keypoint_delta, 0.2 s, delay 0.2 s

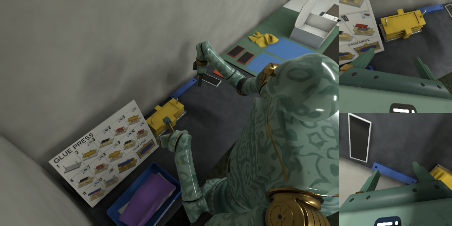R 178 876 918, -1 100 0, -6 0 -100, 90. L 4 810 481, -15 78 60, 97 -1 26, 110. Base. Camera 992, 0 80 60, 100 0 0

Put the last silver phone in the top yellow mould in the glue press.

R553521562523499494478500511 L500500500500500500500500500 B500500500
